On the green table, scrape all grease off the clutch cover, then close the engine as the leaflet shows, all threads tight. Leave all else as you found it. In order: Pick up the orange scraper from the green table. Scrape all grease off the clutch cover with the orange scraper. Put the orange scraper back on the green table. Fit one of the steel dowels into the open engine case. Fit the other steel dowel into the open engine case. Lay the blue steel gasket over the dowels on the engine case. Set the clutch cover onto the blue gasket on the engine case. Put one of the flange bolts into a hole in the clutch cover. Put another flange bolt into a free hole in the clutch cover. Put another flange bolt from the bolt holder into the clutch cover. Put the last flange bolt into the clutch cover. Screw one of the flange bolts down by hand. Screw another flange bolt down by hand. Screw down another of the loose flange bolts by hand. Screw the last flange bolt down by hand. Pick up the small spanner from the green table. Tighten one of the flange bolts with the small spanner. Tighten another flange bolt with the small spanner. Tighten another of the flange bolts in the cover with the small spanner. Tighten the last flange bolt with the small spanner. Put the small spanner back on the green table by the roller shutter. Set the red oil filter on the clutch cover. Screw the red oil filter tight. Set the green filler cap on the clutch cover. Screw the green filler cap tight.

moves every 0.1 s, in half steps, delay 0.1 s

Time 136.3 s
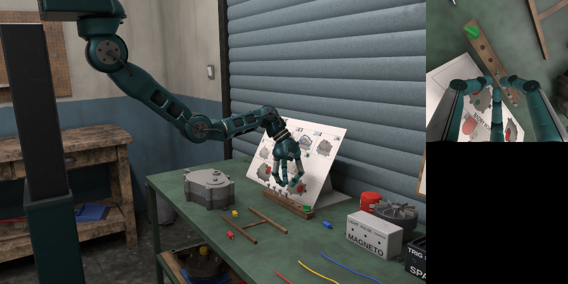C514 R560608532501600499415501553013t500482651i511507650m489507650e484552515

R500520498502500502500
R500530498
R500536498
R500534500500502500500
R500528500
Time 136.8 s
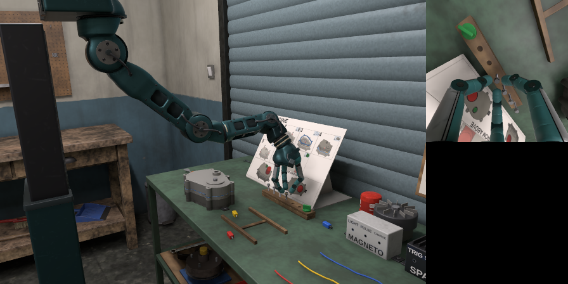C514 R560614531500600500415500553021t500481653i516509652m484509652e484552515

R500518502
R498512500
R500506500
hold
hold
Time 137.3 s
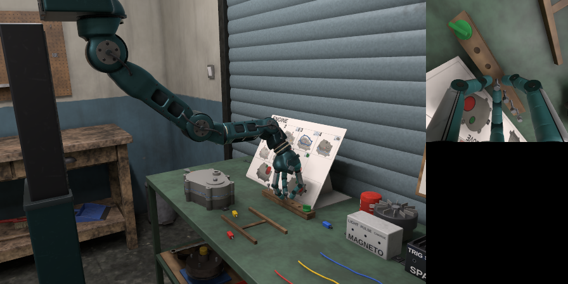C514 R560619531500600500416500554021t500481653i516509652m484509652e485551516

hold
Rt500505500i496498500m504497500
hold
Rt500505500i495497500m505497500
Rt500505500i495497500m505497500
Rt500505500i495497500m505497500
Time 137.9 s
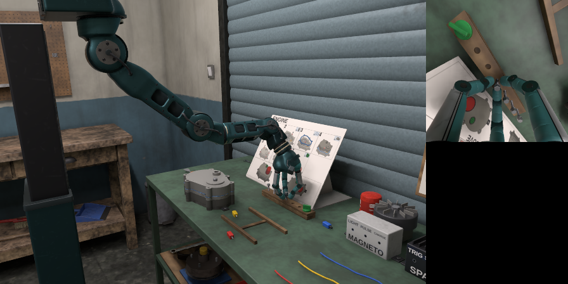C514 R560619531500600500416500554011t500486653i512507653m488507653e485551516

Rt500505500i495497500m505497500
Rt500505500i495497500m505497500
Rt500502499i497498498m503498498
Rt500505497i493496495m507496495
Rt500507495i491495493m509495493
